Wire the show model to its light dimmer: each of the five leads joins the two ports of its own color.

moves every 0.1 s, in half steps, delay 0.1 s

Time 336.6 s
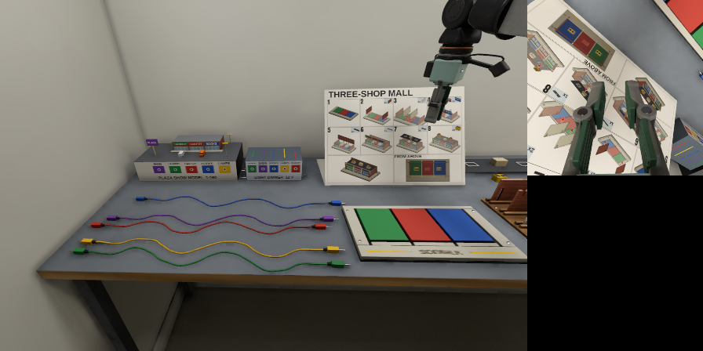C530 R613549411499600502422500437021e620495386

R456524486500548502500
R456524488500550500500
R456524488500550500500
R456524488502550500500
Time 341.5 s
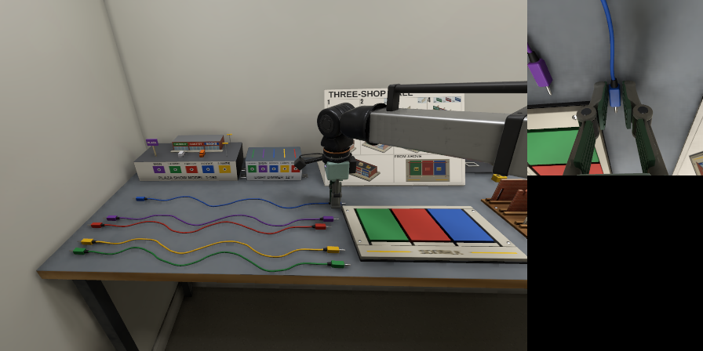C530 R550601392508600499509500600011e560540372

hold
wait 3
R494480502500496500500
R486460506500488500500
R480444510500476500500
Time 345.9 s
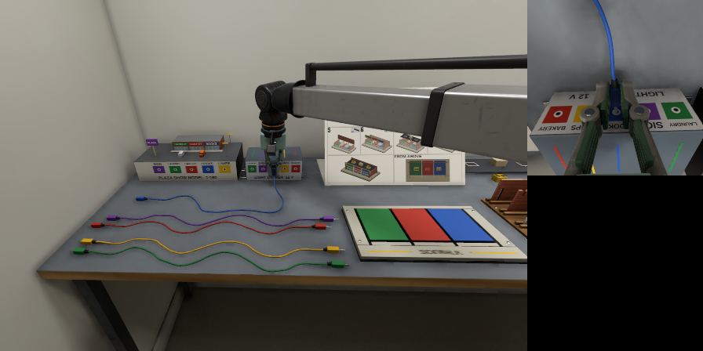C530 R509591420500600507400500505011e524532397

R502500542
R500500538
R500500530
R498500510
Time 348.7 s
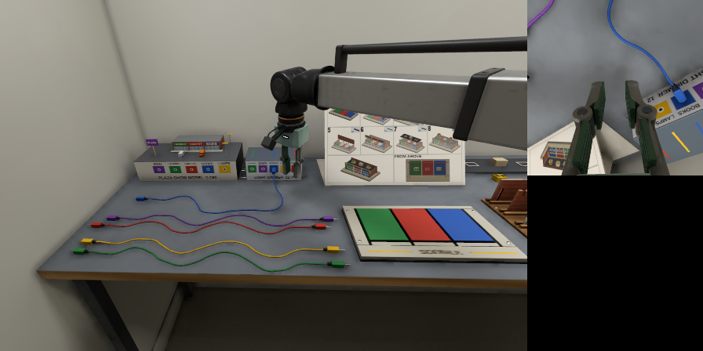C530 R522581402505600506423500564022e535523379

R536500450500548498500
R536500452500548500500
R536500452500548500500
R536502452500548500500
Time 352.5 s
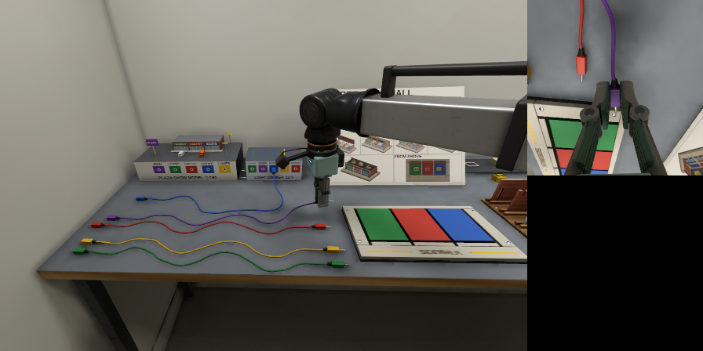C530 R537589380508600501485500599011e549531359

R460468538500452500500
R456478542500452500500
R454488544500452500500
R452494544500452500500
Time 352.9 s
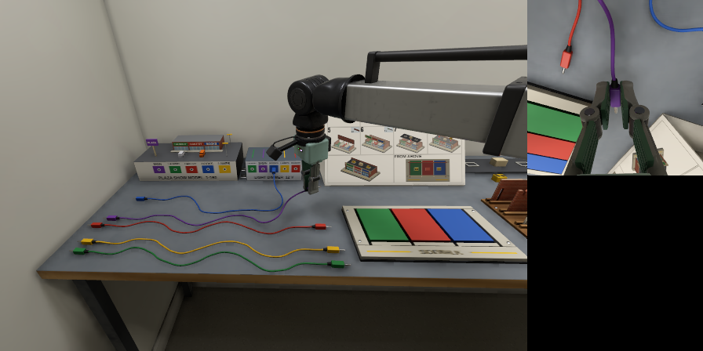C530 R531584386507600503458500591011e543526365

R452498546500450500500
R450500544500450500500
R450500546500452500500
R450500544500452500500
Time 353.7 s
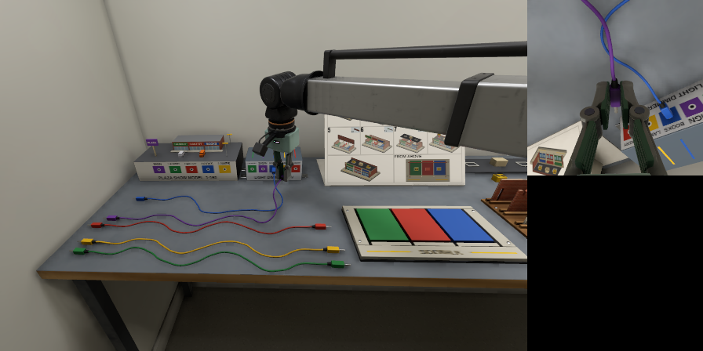C530 R514583402504600507416500554011e529525378

R452500544500452500500
R452502544500452500500
R454506544500452500500
R458516544500454500500
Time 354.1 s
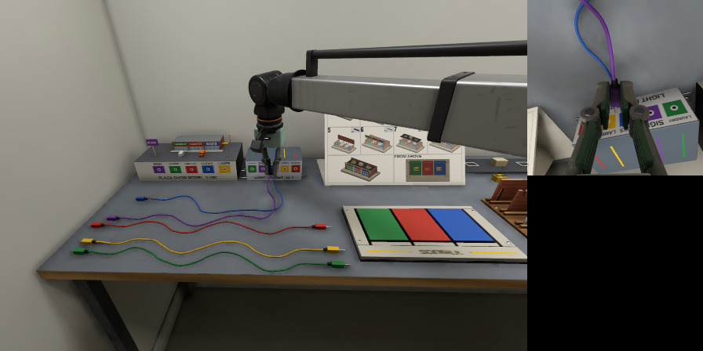C530 R507583409502600508404500528011e522525385

R462526542500458500500
R474534534500470500500
R484540526
R492532516
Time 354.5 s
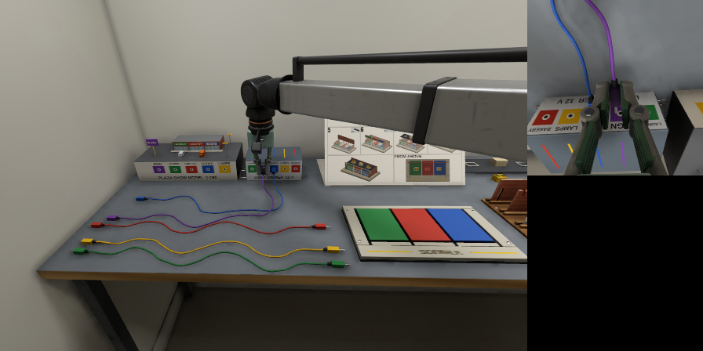C530 R501588416501600508400500506011e517528392

R496518508500498502500
hold
hold
hold
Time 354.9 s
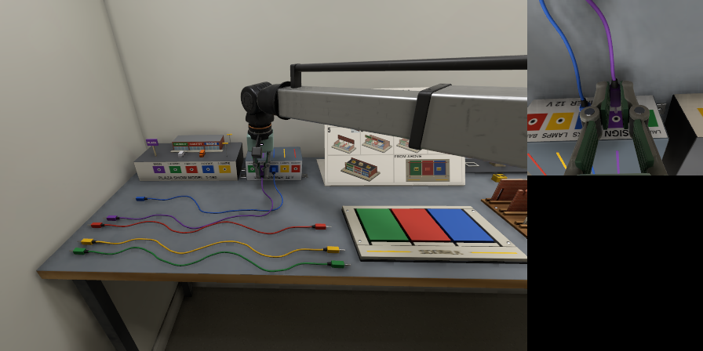C530 R500591417500600508400500505011e516532394

R502500506
R502500512
R502500518
R500500522
R500498524
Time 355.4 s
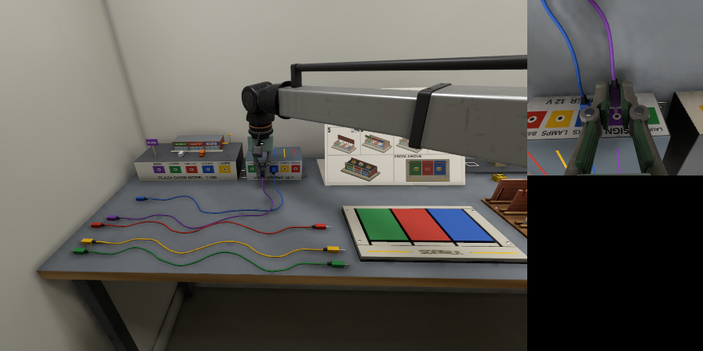C530 R500591419500600508400499505011e517532395

R500498530
R502498536502500498500
R502500542
R502500538
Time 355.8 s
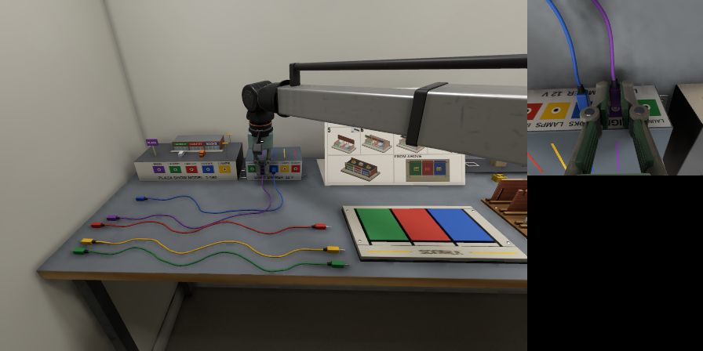C530 R500591422500600507400500505011e516532399

R500500528
R500500510
R498500494
R500500492
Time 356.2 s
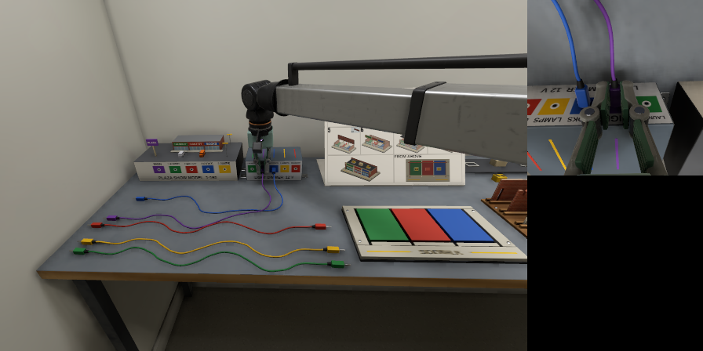C530 R500591424501600506400501504011e516532401

R500498492
R502498494
hold
hold
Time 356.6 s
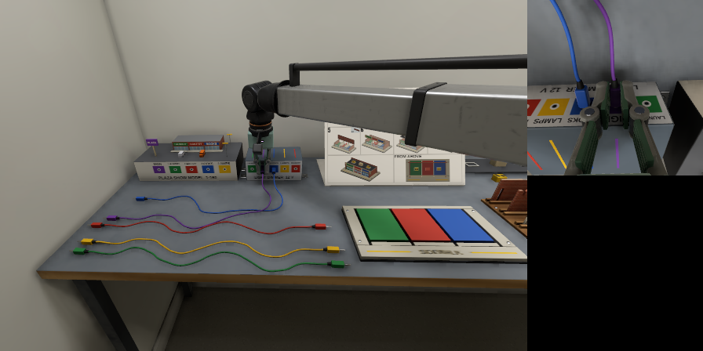C530 R500591423500600509400500504011e516532399

R502498494498500500511
hold
hold
hold
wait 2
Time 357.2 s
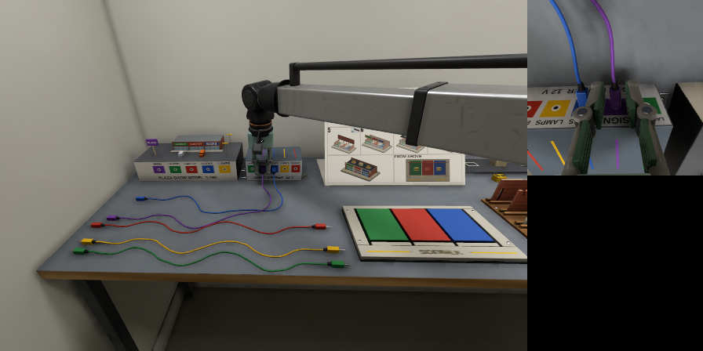C530 R500591422500600508400500504022e516532399

R502488494500502500500
R504468486500504500500
R508454472500514500500
R516452460500526500500
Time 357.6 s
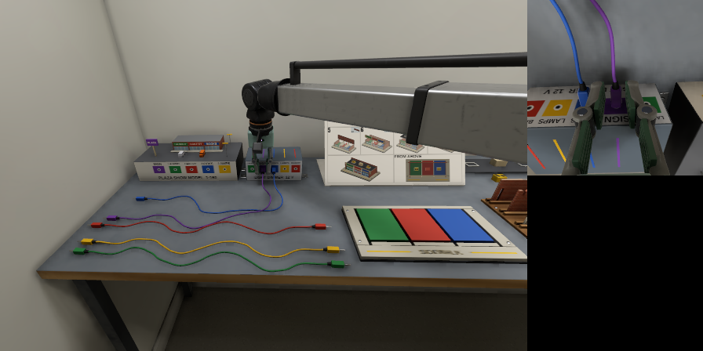C530 R501589422500600508400500505022e517530398

R524462450500538500500
R532474446500544500500
R536484444500548500500
R538494444500548500500
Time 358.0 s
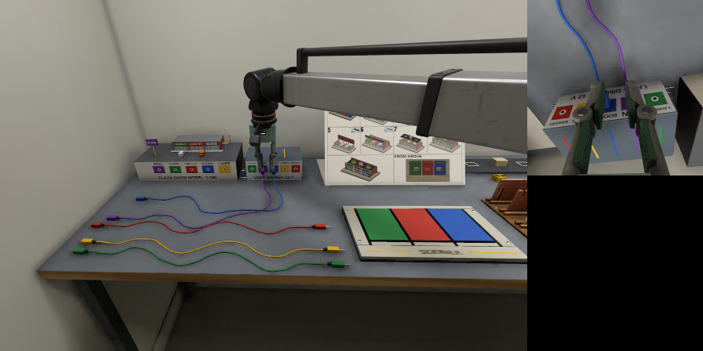C530 R504582414502600508403500523022e519524391

R538498444500548500500
R540500444500548500500
R540500444500548500500
R540500444500548500500
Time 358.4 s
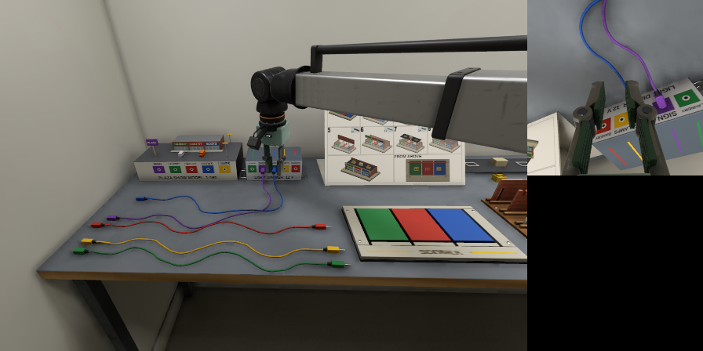C530 R510581405504600507413500549022e525523382

R538500444500548500500
R538500444500548500500
R540500444500546498500
R540500444498546498500
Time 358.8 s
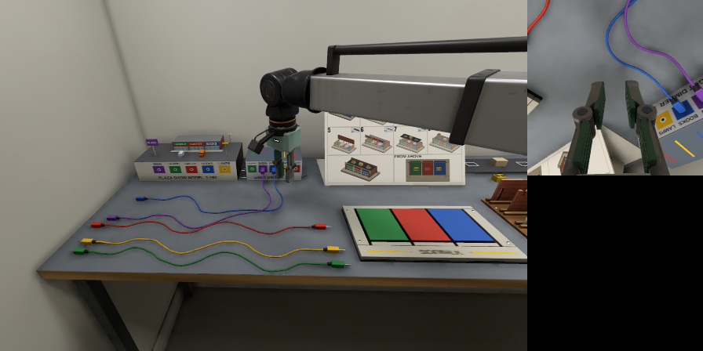C530 R517581395505600506430499571022e530523373

R540500444498546500500
R538500444500548500500
R538502444500548500500
R538504444500548500500
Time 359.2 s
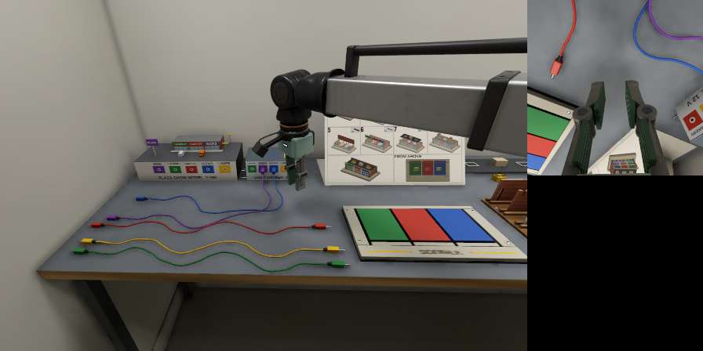C530 R523581386507600504452500587022e536523365

R538508444500548500500
R536516446500548500500
R534524450500546500500
R530530456500542500500
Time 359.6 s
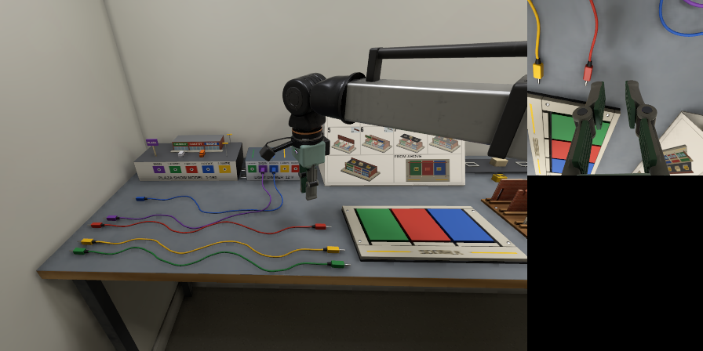C530 R530582377508600502478500597022e542524357

R524536464500534500500
R518540472498526500500
R512534482498516500500
R508520490
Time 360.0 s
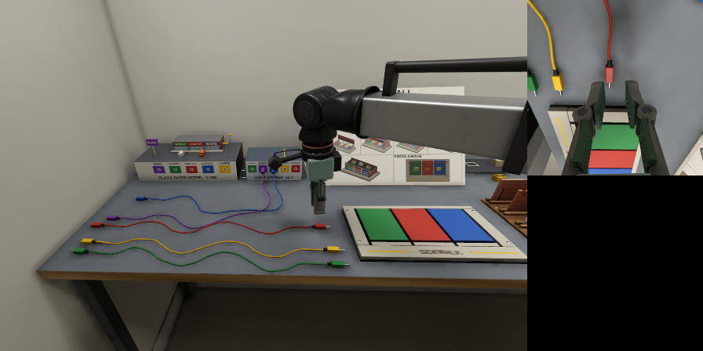C530 R534588370508600500499500600022e546529351

hold
hold
hold
R500522500500502500500
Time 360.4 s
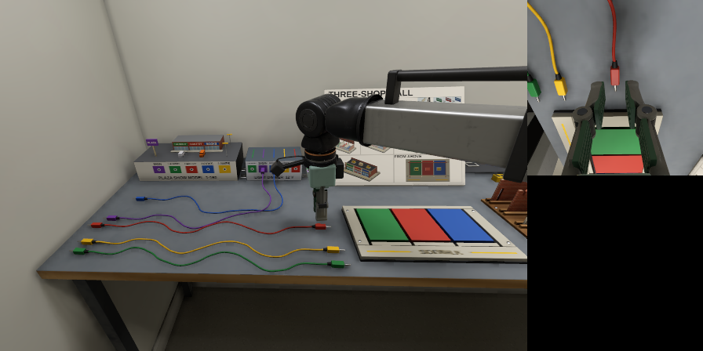C530 R535591369508600499503500600022e547531351

R498542500500504500500
R498556500
R498552500
R500536500500502500500
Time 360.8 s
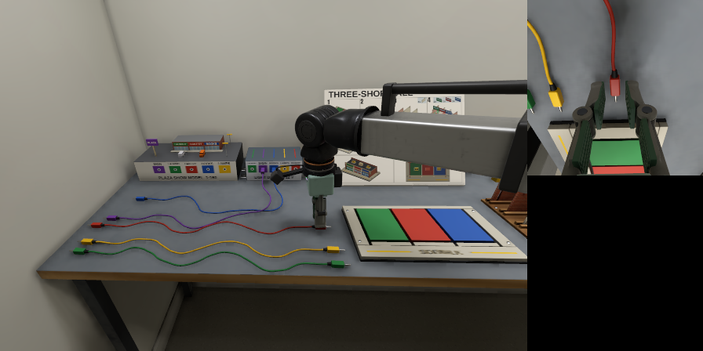C530 R535597369508600499504500600022e547536351

R500520500
hold
hold
R500500500502500500478
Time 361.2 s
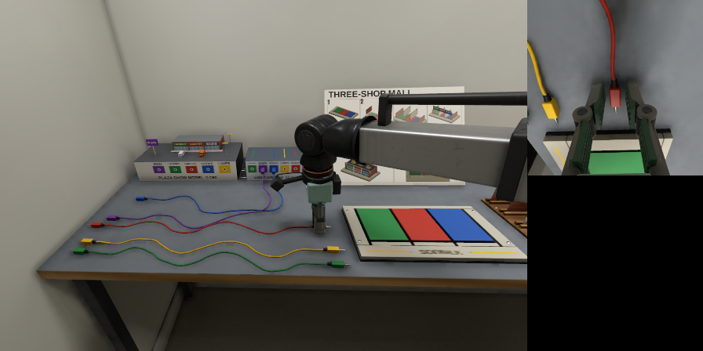C530 R535601369508600499505500600022e547540351

hold
hold
hold
hold
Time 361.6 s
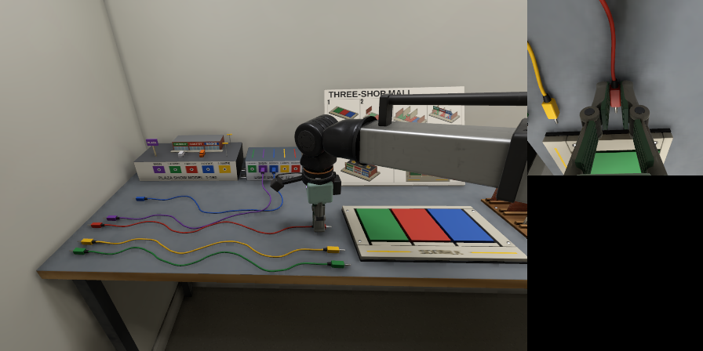C530 R535601369508600500505500600011e547540350

hold
R498480508500496500500
R498458514498490500500
R496444520500476500500
R496444522500464500500
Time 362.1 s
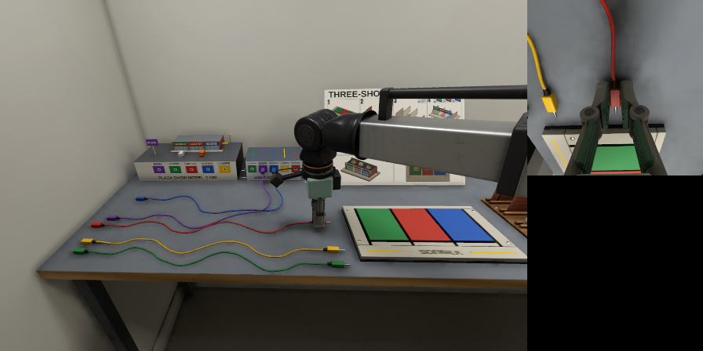C530 R534597370508600500502500600011e547538351

R496450526500456500500
R494454530500454500500
R494460536500452500500
R492466540500452500500
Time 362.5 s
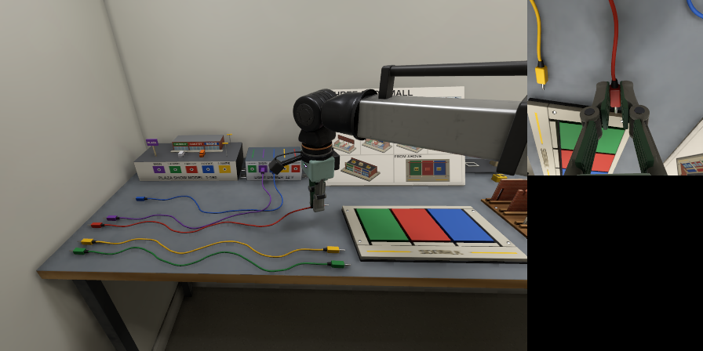C530 R534588374508600502477500597011e546530354

R492472546500452500500
R490480550500452500500
R490488554500452500500
R490494554500452500500
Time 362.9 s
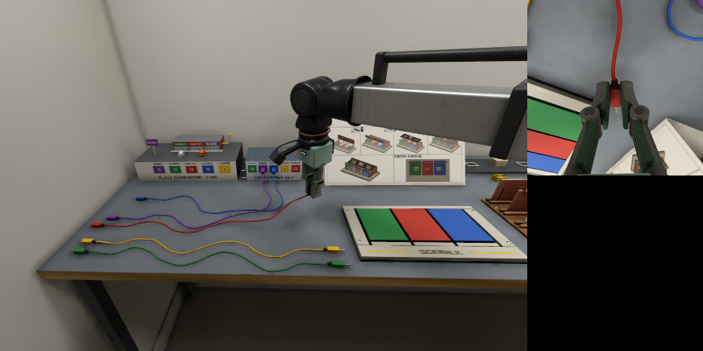C530 R532584382507600504451500587011e545526360

R490496554500452500500
R490498554500452500500
R488500556502452500500
R488500556502452500500
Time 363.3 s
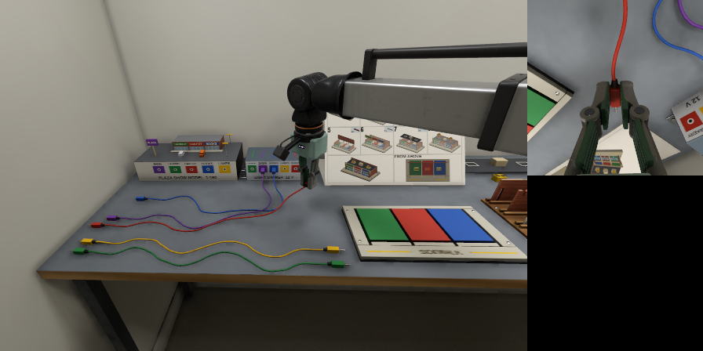C530 R531583391506600505429500570011e543525368

R488500556500452500500
R490500554500452500500
R490500554500450500500
R490502554500450500500
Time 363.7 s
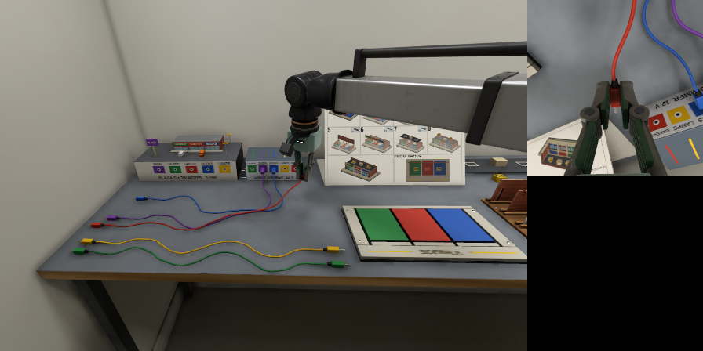C530 R529583400504600507412500548011e542525376

R490506554500452500500
R490510554500452500500
R490516548500456500500
R492522542500460500500
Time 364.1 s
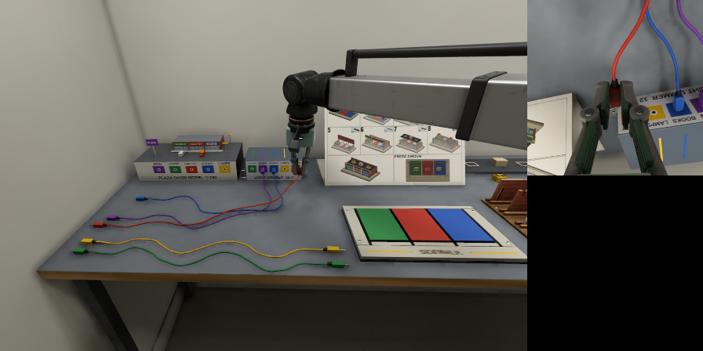C530 R527584410502600508402500522011e541526384

R494532534500470500500
R498538528
R500530518502492500500
hold
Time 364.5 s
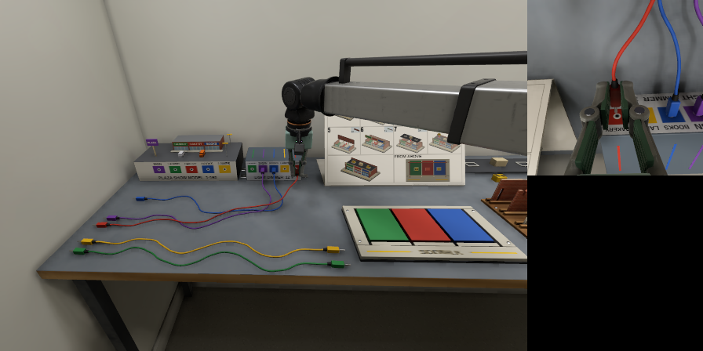C530 R526589415501600508400500506011e541530390

R500504502
R500500500500500500500
hold
hold
R500500506
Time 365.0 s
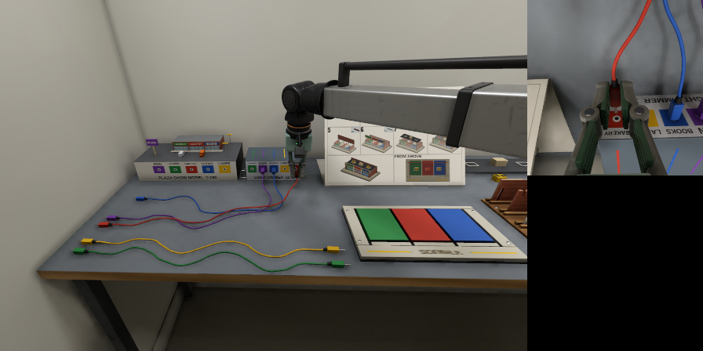C530 R526591416501600508400500505011e541532391

R500500514
R500500520
R500500522
R500500526
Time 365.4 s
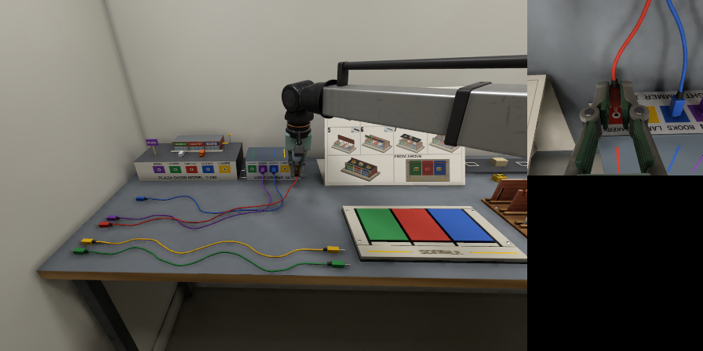C530 R526591418501600508400500505011e541532393

R500500530
R502500538
R502500542
R500500538
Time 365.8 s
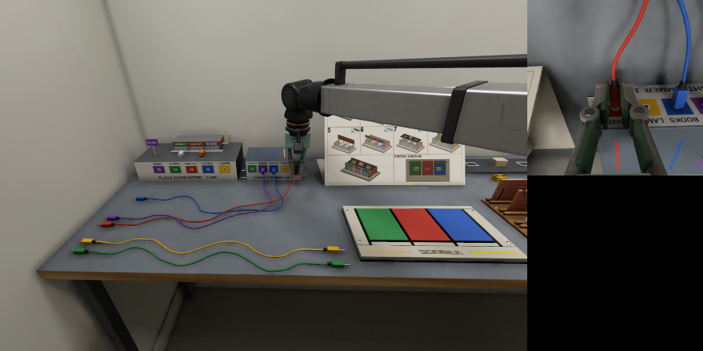C530 R527591421501600506400500505011e540532397

R500500532
R498500510
R498500496
R498500492
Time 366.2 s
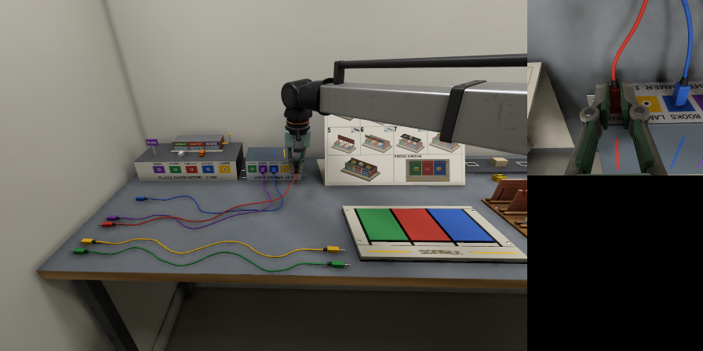C530 R527591422501600506400500505011e540532399

hold
hold
R502498496500500500511
hold
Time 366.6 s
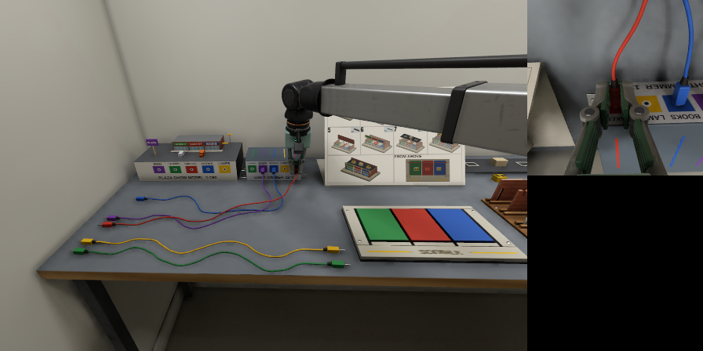C530 R527591422500600508400500505011e541532397

hold
R500500498
R498498496
R500478488500502500500
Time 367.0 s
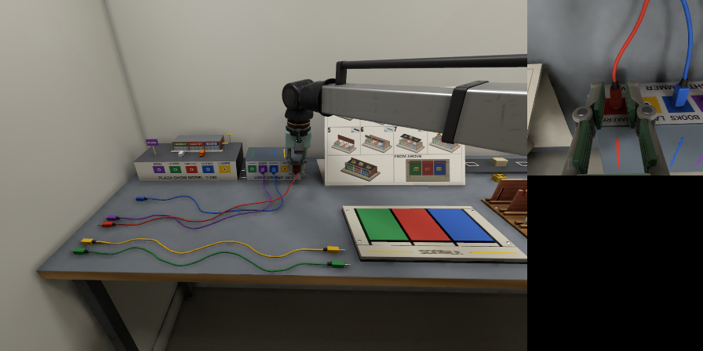C530 R527591422500600508400500505022e541532396

R500458474500506500500
R504448458500520500500
R508454442500534500500
R511470432500544500500
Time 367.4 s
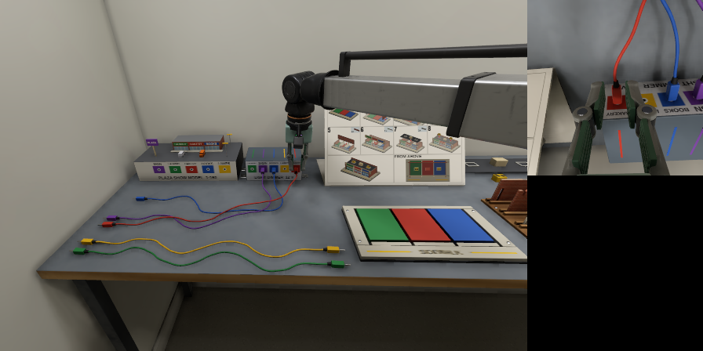C530 R527584417501600508401500511022e541527393

R513482428500548500500
R513492424500548500500
R511498424500548500500
R511500424498548500500
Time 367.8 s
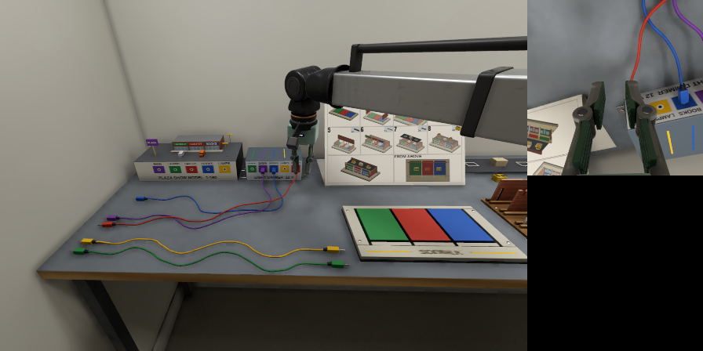C530 R529581405503600508407500537022e542523382

R513500426498548500500
R513500426498548500500
R513500424500548500500
R513500424500550500500
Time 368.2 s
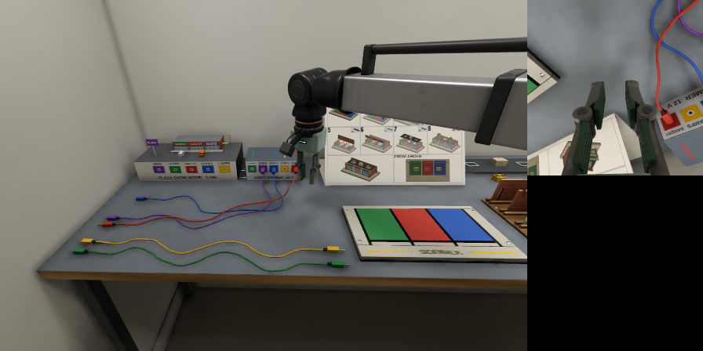C530 R531581392505600506421500561022e544523371

R513500424500550500500
R513500424500550500500
R511500424500548500500
R513500424500548500500
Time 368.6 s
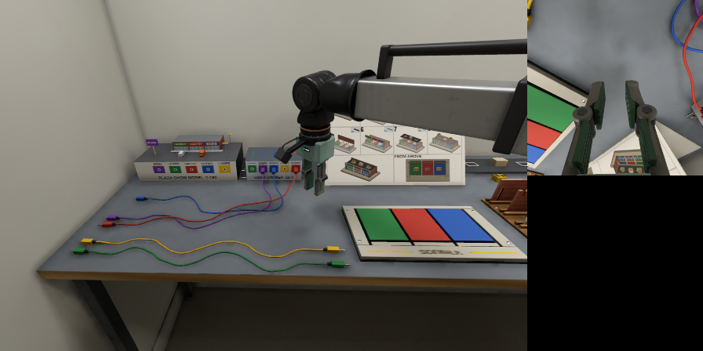C530 R533581379506600505442500581022e546523359

R513500426500548500500
R513500426498548500500
R511502424498548500500
R513510426500548500500
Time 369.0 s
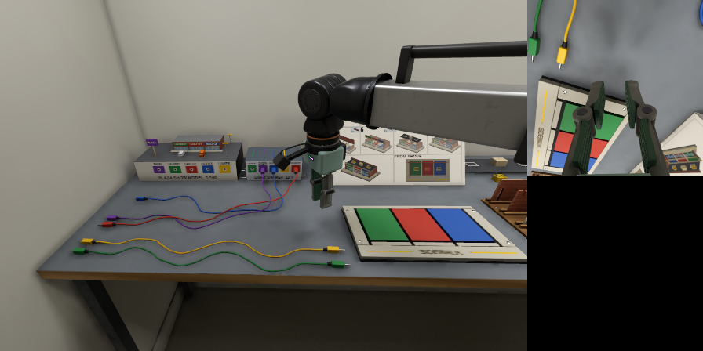C530 R535581367507600503466500594022e548523348

R513518428500548500500
R512526436500546500500
R508534444498542500500
R508540456498532500500
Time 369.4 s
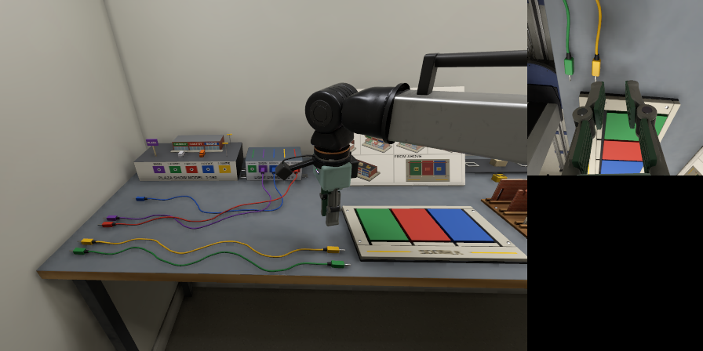C530 R537584355508600501493500600022e550525338

R506542466500522500500
R504530480
hold
hold
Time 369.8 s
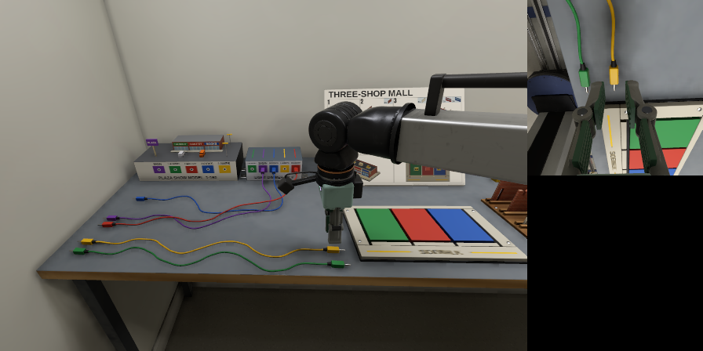C530 R538590350508600500506500600022e551531333

hold
hold
R498520500500502500500
R498542500500504500500
R498554500
